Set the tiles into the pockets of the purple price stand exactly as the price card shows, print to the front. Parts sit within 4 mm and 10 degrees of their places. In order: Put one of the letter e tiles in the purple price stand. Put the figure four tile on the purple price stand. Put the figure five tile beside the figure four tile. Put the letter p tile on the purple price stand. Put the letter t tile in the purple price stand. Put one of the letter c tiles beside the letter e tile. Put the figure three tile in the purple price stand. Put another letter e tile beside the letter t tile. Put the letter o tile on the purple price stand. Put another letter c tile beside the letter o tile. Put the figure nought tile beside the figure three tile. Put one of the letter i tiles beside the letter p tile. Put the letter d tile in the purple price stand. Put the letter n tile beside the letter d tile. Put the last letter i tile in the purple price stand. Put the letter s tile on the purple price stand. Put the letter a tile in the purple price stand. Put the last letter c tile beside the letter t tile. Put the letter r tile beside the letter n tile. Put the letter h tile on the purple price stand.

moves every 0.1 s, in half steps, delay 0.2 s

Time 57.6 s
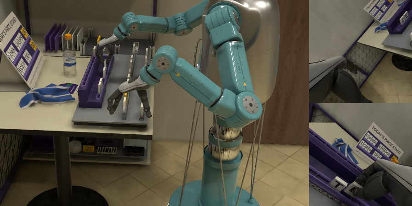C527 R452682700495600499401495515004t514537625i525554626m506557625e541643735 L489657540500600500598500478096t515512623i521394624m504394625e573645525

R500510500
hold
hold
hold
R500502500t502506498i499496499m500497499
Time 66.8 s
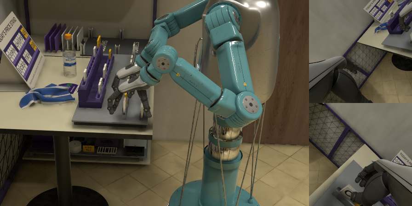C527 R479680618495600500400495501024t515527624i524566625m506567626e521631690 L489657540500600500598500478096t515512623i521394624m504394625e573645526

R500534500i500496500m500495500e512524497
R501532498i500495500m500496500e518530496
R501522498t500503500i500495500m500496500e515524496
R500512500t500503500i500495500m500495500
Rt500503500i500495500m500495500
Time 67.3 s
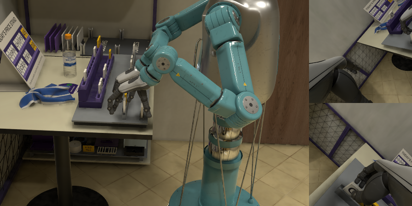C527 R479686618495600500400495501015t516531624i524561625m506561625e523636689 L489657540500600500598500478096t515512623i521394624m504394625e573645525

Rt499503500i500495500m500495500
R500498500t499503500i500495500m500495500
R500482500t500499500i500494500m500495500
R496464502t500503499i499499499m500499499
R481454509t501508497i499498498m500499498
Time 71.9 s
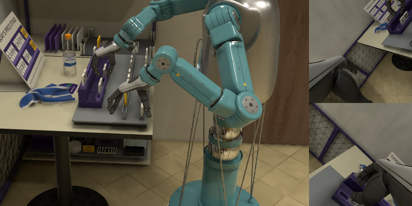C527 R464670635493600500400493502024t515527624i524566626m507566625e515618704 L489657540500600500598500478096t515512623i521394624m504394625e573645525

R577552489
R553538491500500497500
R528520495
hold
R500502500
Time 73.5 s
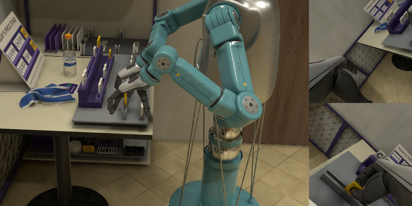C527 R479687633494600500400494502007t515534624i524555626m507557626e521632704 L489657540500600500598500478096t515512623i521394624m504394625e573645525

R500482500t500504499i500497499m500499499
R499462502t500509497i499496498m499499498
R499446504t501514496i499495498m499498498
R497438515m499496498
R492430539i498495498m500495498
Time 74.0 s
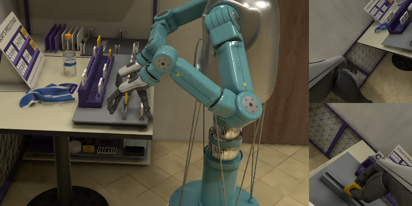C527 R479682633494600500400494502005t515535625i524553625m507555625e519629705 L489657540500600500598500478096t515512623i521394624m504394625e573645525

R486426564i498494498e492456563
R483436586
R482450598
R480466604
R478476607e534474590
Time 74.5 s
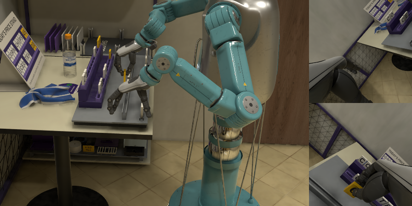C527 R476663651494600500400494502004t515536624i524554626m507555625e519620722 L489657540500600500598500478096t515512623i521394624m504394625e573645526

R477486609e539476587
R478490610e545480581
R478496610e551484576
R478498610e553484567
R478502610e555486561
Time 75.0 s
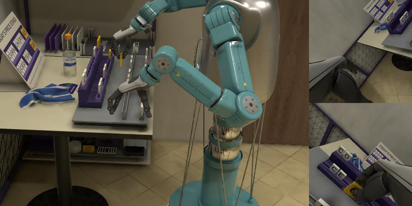C527 R470659677494600500400494502004t515536624i524554626m507555625e530615745 L489657540500600500598500478096t515512623i521394624m504394625e573645526

R478506610e554486556
R478508610
R478510610
R478510610
R478512610
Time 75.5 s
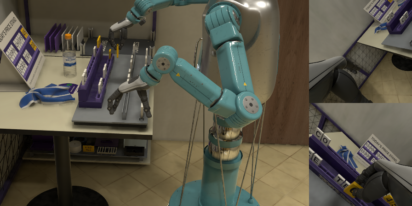C527 R464660706494600500400494502004t515536624i524554626m507555625e544611759 L489658540500600500598500478096t515512623i521394624m504394625e573645526

R477514609
R477516609
R479518608
R479520608e510492507
R479522608
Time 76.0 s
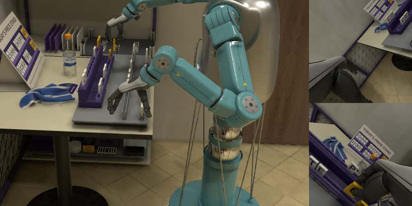C527 R457664738494600499400494502004t515536624i524554626m507555625e552610764 L489657540500600500598500478096t515512623i521394624m504394625e573645525

R478520603
R483520582
R488514558t503511497
R493508530
hold
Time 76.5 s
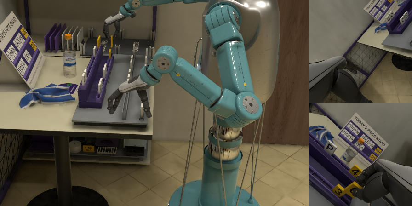C527 R453669760494600499400494502004t515536624i524554626m507555625e551611763 L489657540500600500598500478096t515512623i521394624m504394625e573645525

hold
hold
R500534500498506499500
R500566500497512498500
R500568500497510498500
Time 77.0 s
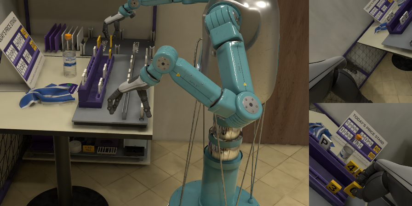C527 R452670762494600500400494502004t516536625i524554626m507555625e550612763 L489657540500600500598500478096t515512623i521394624m504394625e573645525

R498546499
R501530498
R501520498
R500510500
hold
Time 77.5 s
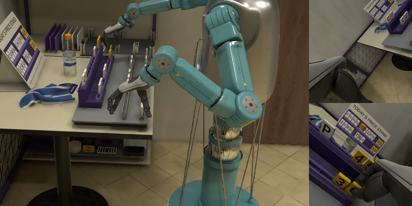C527 R452684762495600498400496508004t516536625i524554626m507555625e548618760 L489657540500600500598500478096t515512623i521394624m504394625e573645525

hold
R500500500t501508497i499495498m499496498
R500502500t500503499i500498499m500499499
Rt500499500i500501500m500501500
Rt500499500i500502500m500502500
R500498500t500498500i500502500m500502500
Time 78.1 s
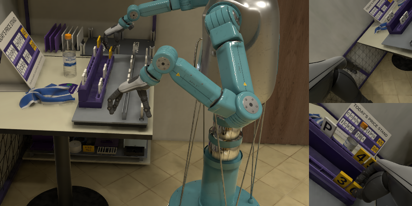C527 R452685762495600498400495508005t515535625i524554626m507555625e548618760 L489657540500600500598500478096t515512623i521394624m504394625e573645525

R500494500t500498500i500503500m500503500
R500482500t500495500i499507500m500506500
R503472502t500493500i499510500m500508500
R517464507t500495500i500508500m500507500
R534462514500498500500t500498500e536472528
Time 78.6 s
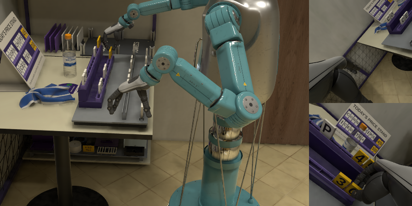C527 R453681762495600498400495508017t515530625i523561626m507562625e549616761 L489657540500600500598500478096t515512623i521394624m504394625e573645525

R559468527502498501500
R582478537502496501500
R594494540
R595506539500496500500
R593514539500496500500
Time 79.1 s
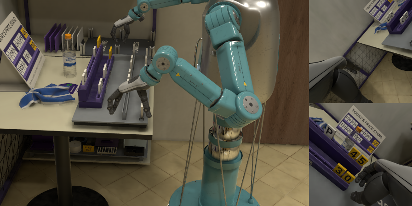C527 R469675770494600499400494506024t515528625i524566626m507566625e566610770 L489657540500600500598500478096t515512623i521394624m504394625e573645526

R593522539501496498500
R590532540
R585540536500496500500
R565538527
R543532519
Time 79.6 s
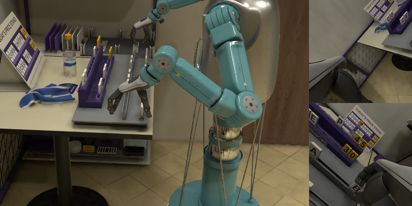C527 R495683781494600500400494502024t515528625i524566626m507566625e585606774 L489657540500600500598500478096t515512623i521394624m504394625e573645526

R520518510
hold
hold
R500518500t500505500i500496500m500497500
R500534500t500507500i500494500m500495500
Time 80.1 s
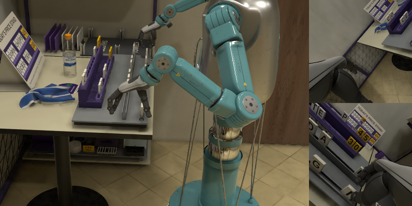C527 R499686783494600500400494502024t515528625i524566626m507566625e588605774 L489657540500600500598500478096t515512623i521394624m504394625e573645526

R500534500i500493500
R499522502t500506500i500493500m500495500
R500512500t500505500i500493500m500495500
R500506500t500505500i500493500m500495500
Rt500502500i500496500m500495500
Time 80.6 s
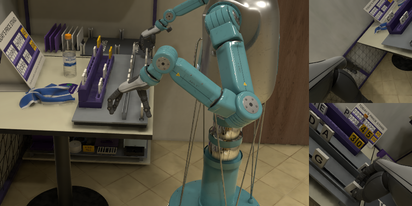C527 R499692783494600500400494502008t515536625i524557626m507559625e586608773 L489657540500600500598500478096t515512623i521394624m504394625e573645526

R500498500t500500499i499498499m500495500
R500484500t500504498i499495498m499499499
R496464495t501510497i499494498m499499498
R479446478t501514496i499493498m499498498
R460438457t502515496i498493498m500495498
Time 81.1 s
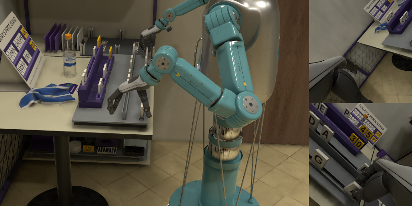C527 R499689782494600500400494502005t515536625i525554626m506556625e587607774 L489657540500600500598500478096t515512623i521394624m504394625e573645526

R447436440t502513496
R438436431i498492497
R435438426m499494497e452498498
R433440425
R433444422
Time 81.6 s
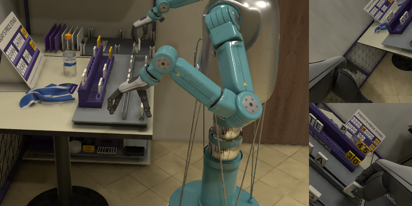C527 R485672767494600500400494502003t514537625i525554626m507557625e581606774 L489657540500600500598500478096t515512623i521394624m504394625e573645526

R431450421
R429454420500498500500
R428458419
R427464416
R424468417
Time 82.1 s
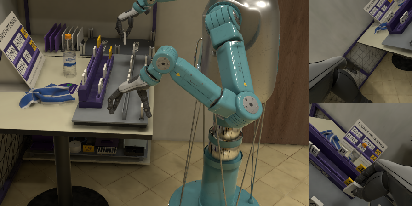C527 R467659746495600500400495501003t514537625i525553626m506557625e562607769 L489657540500600500598500478096t515512623i521394624m504394625e573645525

R426476415e412500454
R426484415e412496447
R424494414e414500438
R426502415e420504430
R438510429
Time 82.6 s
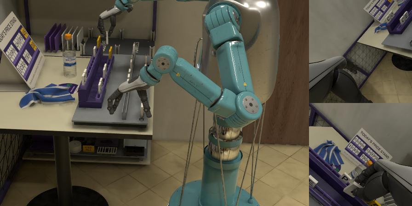C527 R447654723495600500400495501003t514537625i525553626m506557625e539608756 L489657540500600500598500478096t515512623i521394624m504394625e573645525

R454514447
R475512473
R491504491
hold
hold
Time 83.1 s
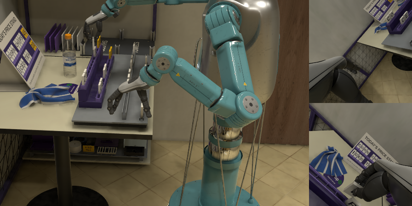C527 R437656711495600500400495501003t514537625i525553626m506557625e528609745 L489657540500600500598500478096t515512623i521394624m504394625e573645526

hold
R500518500500510500500
R501536498499518502500t503513496i497492497
R501544498499520502500
R500542500500520503500
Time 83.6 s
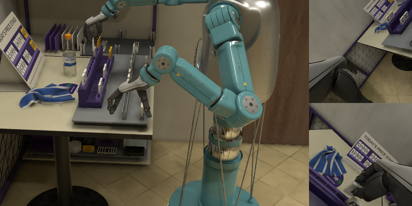C527 R437661711494600500401494509003t514537625i525554626m506557625e528611744 L489657540500600500598500478096t515512623i521394624m504394625e573645526

R501542498
R501538498500504500500
R500528500
R499518502
R500510500
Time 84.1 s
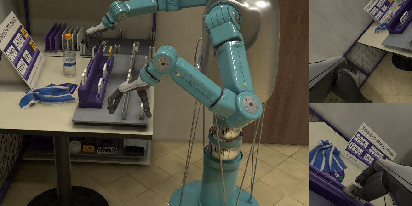C527 R437670711494600500402494517003t514537625i524554626m506557625e528616742 L489657540500600500598500478096t515512623i521394624m504394625e573645526

hold
hold
hold
R500502500t502507498i499496499m500497499
Rt501500500i500499500m500499500
Rt500499500i500501500m500501500
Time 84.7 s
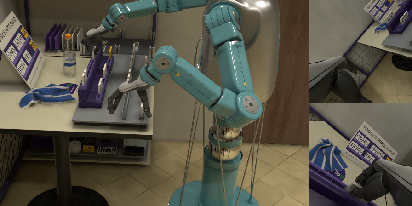C527 R437671711493600500402494516004t515537625i524554626m506557625e528617741 L489657540500600500598500478096t515512623i521394624m504394625e573645526

Rt500498500i500502500m500502500
R500498500i500504500m500503499
R500494500t500498500m500503500
R500482500t500493499i500512500m500508500
R504472501e500480510
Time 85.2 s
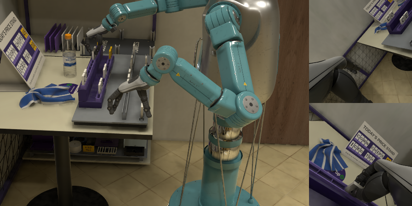C527 R437671711494600500402494516010t514534625i525558627m506560625e528617741 L489657540500600500598500478096t515512623i521394624m504394625e573645526

R524460507500498500500i499507499m500504500
R548454515500494500500t501498500i499501499m500501500
R578480521501492498500
R597512525501490498500
R603538527500490497500
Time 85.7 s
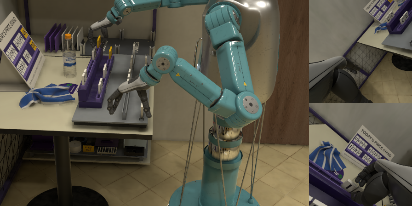C527 R446662714493600501401493513023t515528624i524566626m506566625e535613751 L489657540500600500598500478096t515512623i521394624m504394625e573645526

R603548527498490499500
R600556525498490499500e583506549
R594558523500490497500
R576552520500492497500
R557542516501494498500
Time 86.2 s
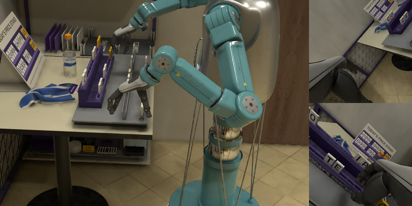C527 R473675721494600500400494504023t515528624i524566626m506566625e557615765 L489657540500600500598500478096t515512623i521394624m504394625e573645525

R531524508
hold
hold
hold
R499518502t500503500i500497500m500497500
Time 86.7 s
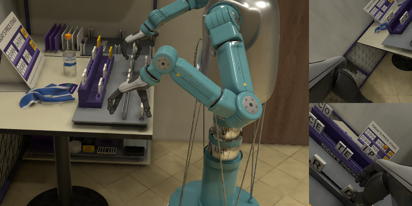C527 R481680723494600501400494501023t515528624i524566626m506566625e563616768 L489657540500600500598500478096t515512623i521394624m504394625e573645525

R499534502t500505500i500494500m500495500
R500534500
R500522500t500504500i500494500m500495500
R500512500t500504500i500494500m500495500
R500506500t500504500i500494500m500495500
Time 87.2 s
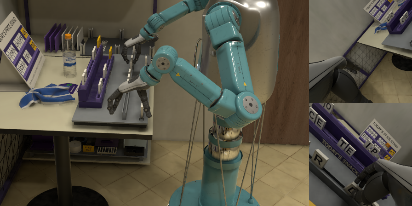C527 R481687723495600501400495501012t515533624i524559626m506560625e563619767 L489657540500600500598500478096t515512623i521394624m504394625e573645525

Rt500504500i500494500m500495500
R500498500t500504500i500494499m500495500
R500480500t500501500i500498499m500499500
R498462499t500506498i499497498m500499498
R496446495t501511496i499496498m500497497
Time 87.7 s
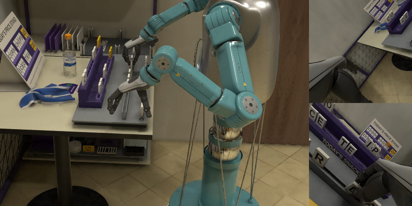C527 R481686723495600501400495501005t515534625i524554626m506555626e563619767 L489657540500600500598500478096t515512623i521394624m504394625e573645525

R494438488t501512496i499495498
R482430467m500495498e471476496
R469428444i498494498e446480483
R456442424m499495498
R450462412
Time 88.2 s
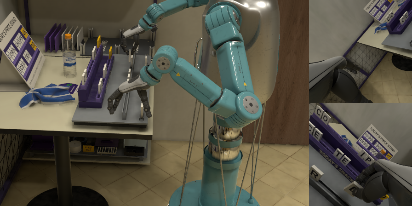C527 R476667714494600501400494501004t515536624i524554625m507556625e557613766 L489657540500600500598500478096t515512623i521394624m504394625e573645525

R447482406
R445494404
R447504403e422512427
R445512404e428510422
R447518406e434512416
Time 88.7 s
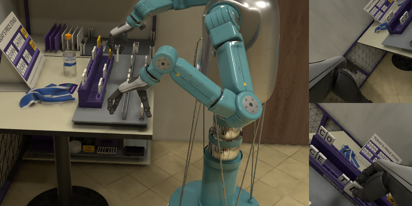C527 R463664691495600500400495501004t515536624i524554626m506556625e535616750 L489657540500600500598500478096t515512623i521394624m504394625e573645525

R449524410e446516414
R461522428e462514429
R473518451e478508452
R487510476
hold
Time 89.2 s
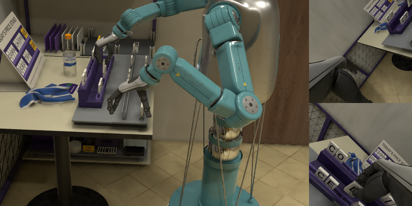C527 R452669671495600501400495501004t515536624i524554626m506556625e522619730 L489657540500600500598500478096t515512623i521394624m504394625e573645525

hold
hold
hold
R498536499498506499500
R498568499498512496500
R498568499500510497500
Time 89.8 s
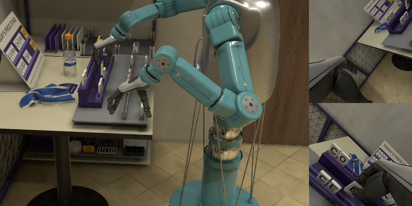C527 R451672670495600500400495503004t515536624i524554626m506556625e522621728 L489657540500600500598500478096t515512623i521394624m504394625e573645525

R498546499
R500530500
R502520501
R500510500
hold
